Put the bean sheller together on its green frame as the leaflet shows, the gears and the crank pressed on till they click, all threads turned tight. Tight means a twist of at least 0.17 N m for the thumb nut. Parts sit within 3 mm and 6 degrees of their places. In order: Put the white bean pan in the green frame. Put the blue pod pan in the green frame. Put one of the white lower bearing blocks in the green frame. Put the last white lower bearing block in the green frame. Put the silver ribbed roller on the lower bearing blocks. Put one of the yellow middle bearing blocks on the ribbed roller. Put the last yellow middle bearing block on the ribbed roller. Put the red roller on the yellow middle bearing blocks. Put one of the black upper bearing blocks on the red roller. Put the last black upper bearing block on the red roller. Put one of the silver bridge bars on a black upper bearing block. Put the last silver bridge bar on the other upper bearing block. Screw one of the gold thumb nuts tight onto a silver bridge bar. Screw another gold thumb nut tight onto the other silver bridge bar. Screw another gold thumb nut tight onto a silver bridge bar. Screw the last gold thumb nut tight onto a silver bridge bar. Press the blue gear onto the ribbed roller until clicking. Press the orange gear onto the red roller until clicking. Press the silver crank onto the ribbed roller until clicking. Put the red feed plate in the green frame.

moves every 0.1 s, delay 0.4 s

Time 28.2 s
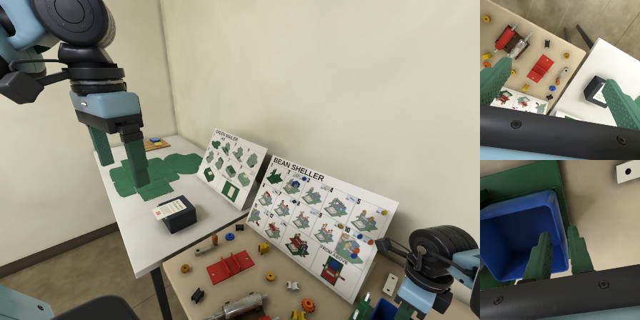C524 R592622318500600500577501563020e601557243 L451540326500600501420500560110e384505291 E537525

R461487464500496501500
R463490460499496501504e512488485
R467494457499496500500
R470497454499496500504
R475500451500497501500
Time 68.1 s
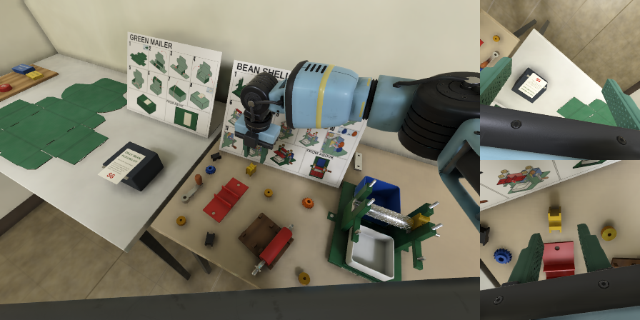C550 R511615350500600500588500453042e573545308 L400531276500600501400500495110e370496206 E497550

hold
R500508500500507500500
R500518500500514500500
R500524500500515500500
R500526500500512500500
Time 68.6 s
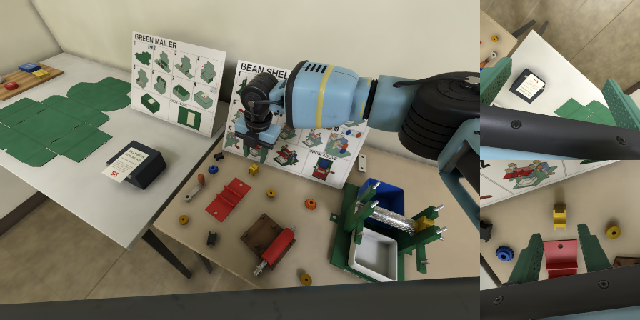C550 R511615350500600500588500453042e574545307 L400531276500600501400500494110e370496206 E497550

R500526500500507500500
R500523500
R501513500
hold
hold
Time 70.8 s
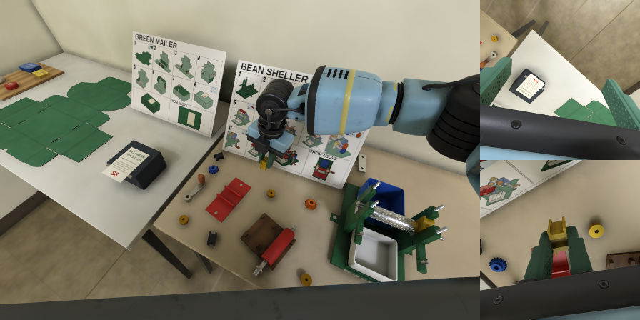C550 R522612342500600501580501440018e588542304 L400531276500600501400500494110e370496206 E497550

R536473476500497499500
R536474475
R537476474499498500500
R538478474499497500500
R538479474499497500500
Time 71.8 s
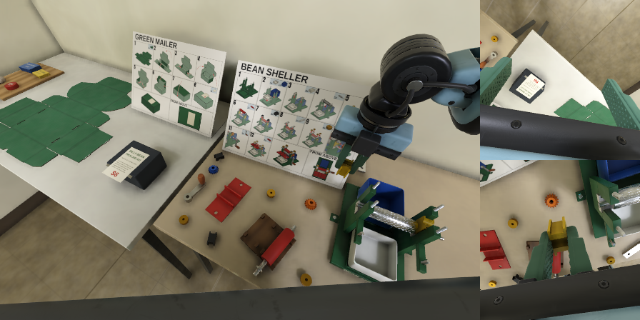C550 R562585315499600500586501448018e629530276 L400531276500600501400500494110e370496206 E497550

R506523496500499499500
R501516500500499499500
hold
R500500500
hold
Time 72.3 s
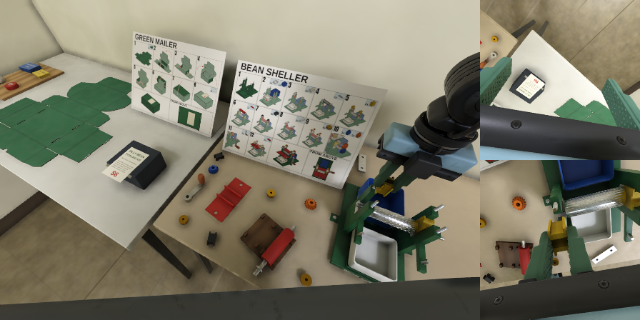C550 R574589306500600500589500454018e638534262 L400531276500600501400500494110e370496206 E497550

R500501500
R499504500
R499508499499500501500
R499510499
R500512500
R500517500
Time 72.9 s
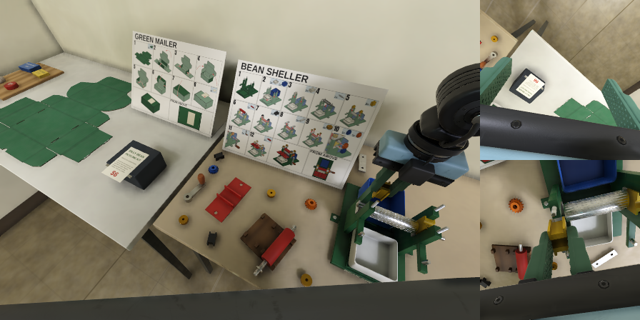C550 R574591306500600500589500454018e638535262 L400531276500600501400500494110e370496206 E497550

R500522500
R500524500
R500522500
R500514500
hold
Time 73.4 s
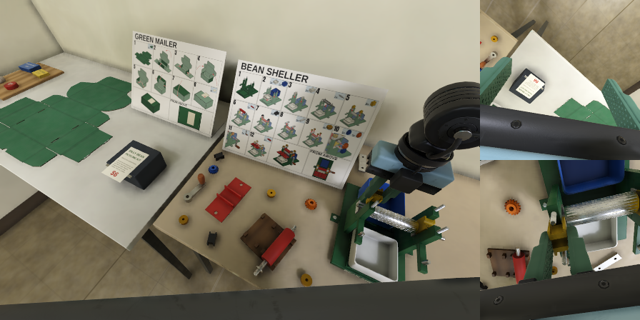C550 R574600306499600499589500454018e638538263 L400531276500600501400500494110e370496206 E497550

hold
hold
R500499500500500500510
hold
R500500500
hold
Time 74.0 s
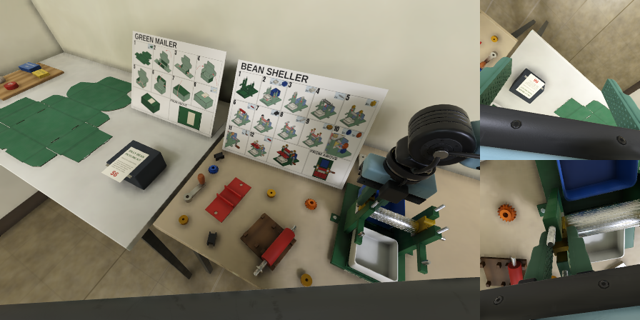C550 R574606306499600499589501454018e638540264 L400531276500600501400500494110e370496206 E497550

R500492500
R500476500e500490498
R497464500500502500500e500486499
R492459498500504500500e498485502
R483467494500505499503
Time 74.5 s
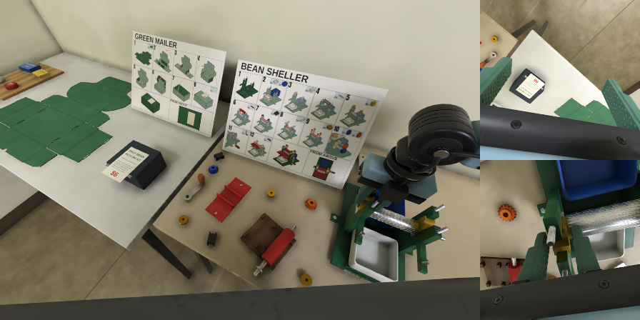C550 R574605306499600499589500454028e638539263 L400531276500600501400500494110e370496206 E497550

R472481492500506500500
R463500488500507500505
R459512487500506500500
R458520486500505500504
R459525486500505500500e472499534
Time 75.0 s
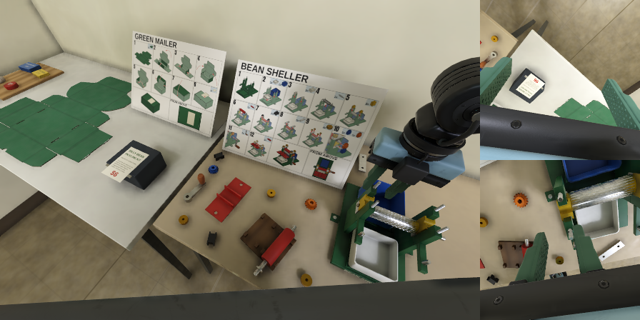C550 R565587303499600500585501447036e635532267 L400531276500600501400500494110e370496206 E497550

R461527487500505500505
R462529487500505501500
R463531487500505501505
R464531488500506500500
R467529489500507500500
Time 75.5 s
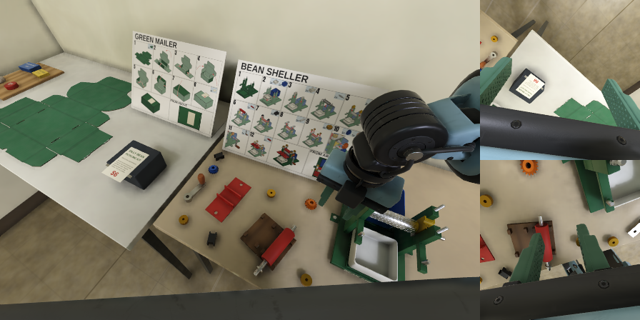C550 R545599296501600500579500439045e620532286 L400531276500600501400500494110e370496206 E497550

R472525491500507501500e468514518
R481518494500506501500
R492508497
R499501499500501500500
hold
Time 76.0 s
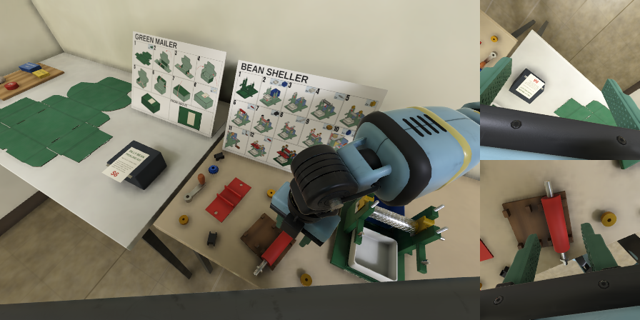C550 R525616290500600500571500429050e600541300 L400531276500600501400500494110e370496206 E497550

hold
R501510501500499500500
R502521501500498500500
R502526500
R501525500500499500500
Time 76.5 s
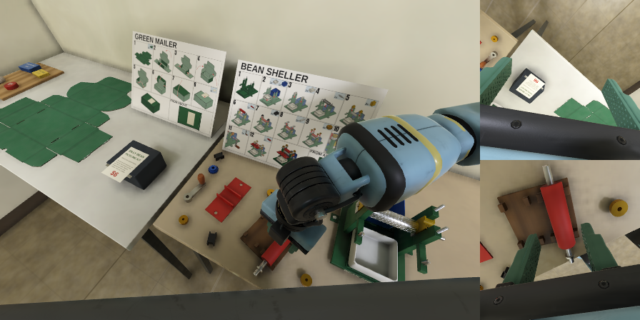C550 R524617289500600500570500428050e598542301 L400531276500600501400500494110e370496206 E497550

R500522500
R500519499
R500511500
hold
R500500500
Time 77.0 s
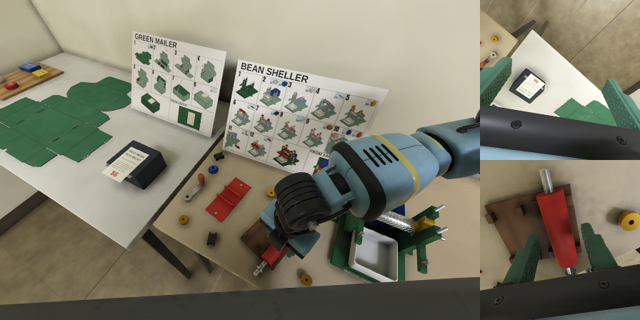C550 R525629289500600500571500430050e597550301 L400531276500600501400500494110e370496206 E497550

R500500499500500500460
R500500499500500500460
R500500500500500500460
R500500500500500500469e499498500
Re499498500
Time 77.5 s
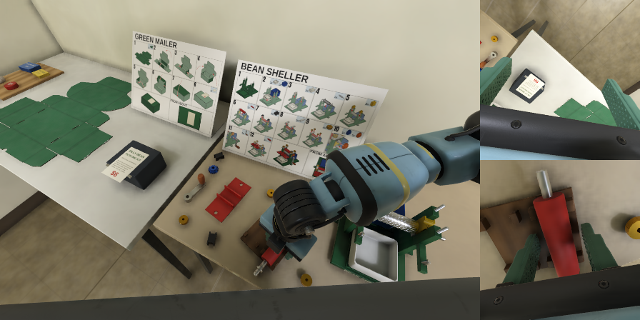C550 R525632289500600500571500430038e597552301 L400531276500600501400500494110e370496206 E497550

hold
hold
hold
R501486500500493500500
R505470501500485500500
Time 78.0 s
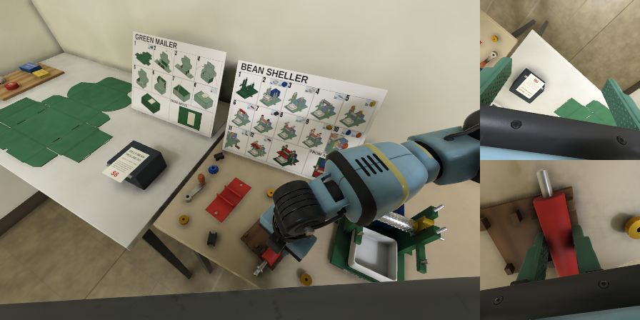C550 R525632290500600500571500429029e596552301 L400531276500600501400500494110e370496206 E497550

R514460504500476500500e517467493
R523458504500470500500e527463487
R531458505500470500500
R535461506500472500500
R537462507500474500500
R540464507500474500500
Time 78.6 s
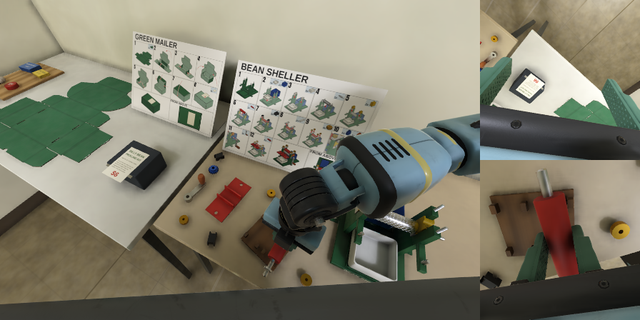C550 R531617291500600500590500457029e604540298 L400531276500600501400500494110e370496206 E497550

R541466507500475500500e537487459
R543469507500475499500
R545472507500474499500
R546475507500473500500
R548479508500470500500
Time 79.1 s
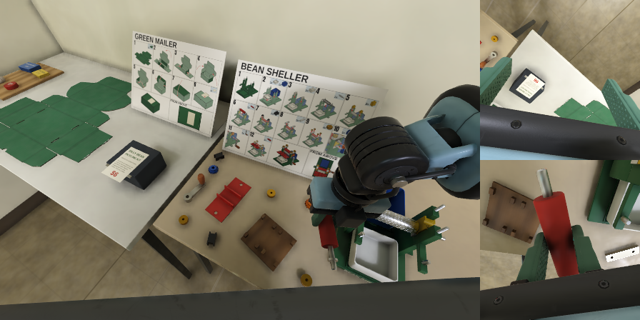C550 R549598293499600500600501501029e626529278 L400531276500600501400500494110e370496206 E497550

R549486508500467499500
R543500508500465499500
R535514506500465499500
R523527504500469499500
R512532502500476500500
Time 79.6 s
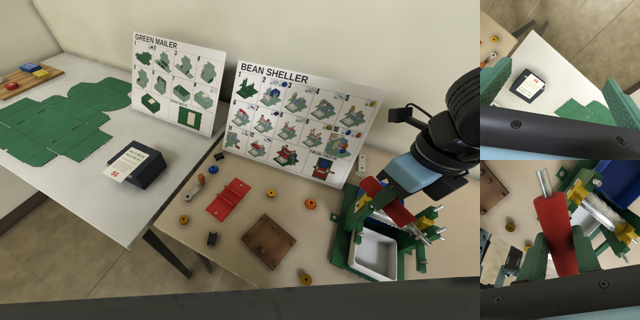C550 R574585297499600500586501551029e641534255 L400531276500600501400500494110e370496206 E497550

R504522500500487500500
R501507500501496500500
R499500500
R499499500500500500500
R500500500
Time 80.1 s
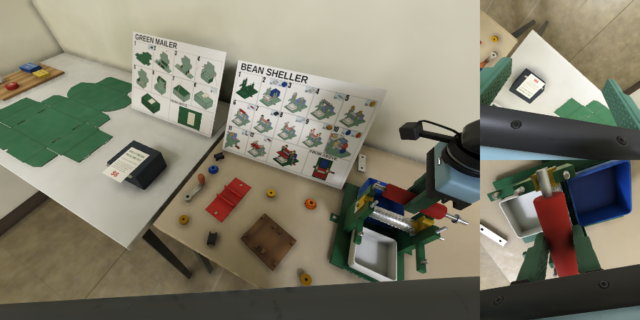C550 R588596300499600499547501588029e644540247 L400531276500600501400500494110e370496206 E497550

R499503500
R498507499
R499509499
R500511500
R500514500
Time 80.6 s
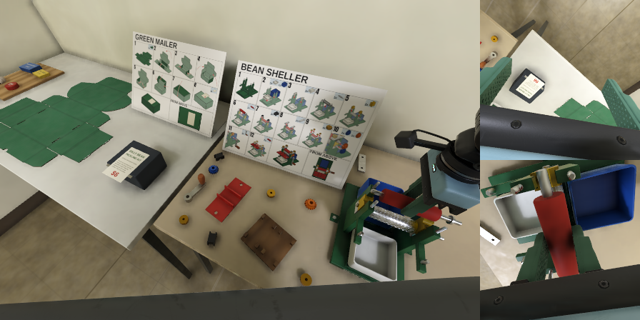C550 R588597300499600500546500589029e644540247 L400531276500600501400500494110e370496206 E497550

R500515500
R500510500
hold
hold
R500500500500500500513
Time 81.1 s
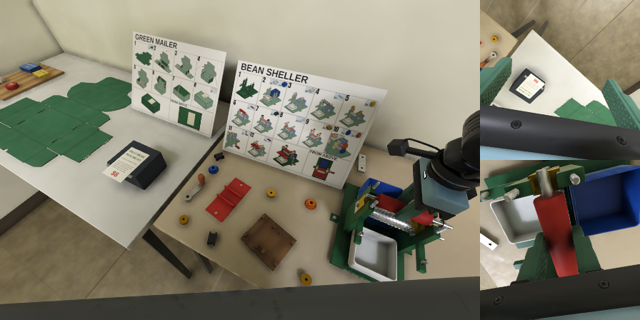C550 R587603300500600500546500589029e644542248 L400531276500600501400500494110e370496206 E497550

hold
hold
hold
hold
R499489500500498501500
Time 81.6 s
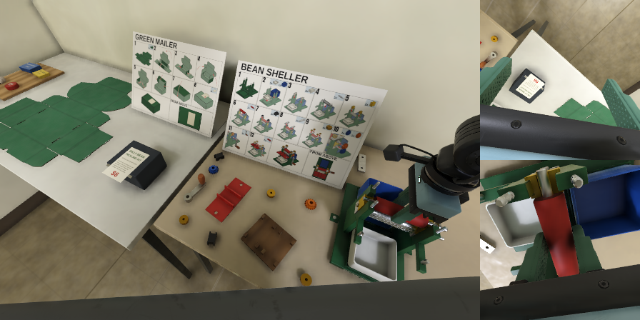C550 R587605300500600500546500589042e644542248 L400531276500600501400500494110e370496206 E497550

R498474500500494501500
R489471501501485503500
R476478501502476506500e497490509
R462488501501471507500e493488522
R450496500501471507500e487487534
R445504499500473507500e482489540
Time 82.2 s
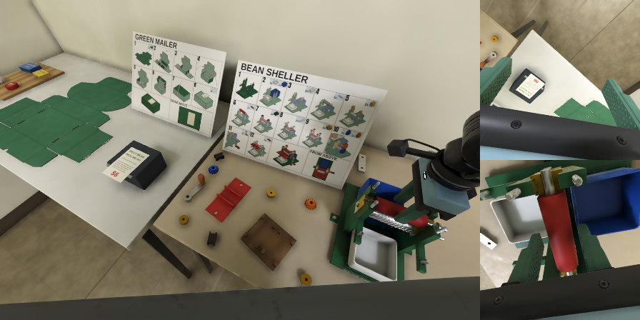C550 R586598300498600501539500592042e644540248 L400531276500600501400500494110e370496206 E497550

R444506500500476506500
R444510500499479506500
R444512499498480506500
R444512499499481505500e464500545
R445513499499481505500e458500543
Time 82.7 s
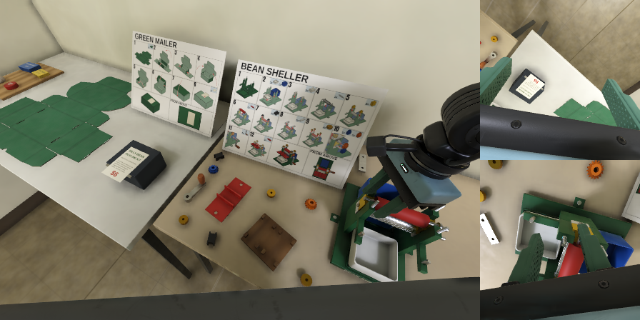C550 R562594299486599498489500599042e636534266 L400531276500600501400500494110e370496206 E497550

R446514498498482505500
R446515498498482505500
R447516499497481504500
R447516499497481504500
R447516498497480504500e447515524
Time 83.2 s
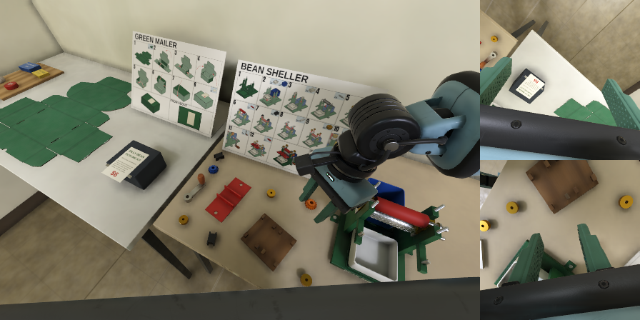C550 R532600299480597489453501588042e615534290 L400531276500600501400500494110e370496206 E497550

R448516498497479504500e447516519
R450517498496477504500e445520515
R452517497494474504500
R461513497494471503500
R474508498494470503500
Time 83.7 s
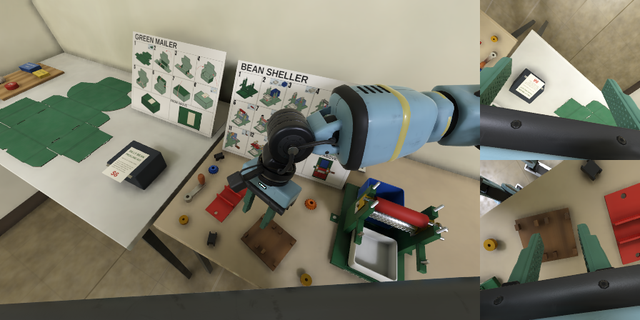C550 R500610298481595474421501561042e586543305 L400531276500600501400500494110e370496206 E497550

R487506498495478502500
R495502499
R500500500500498501500
hold
hold
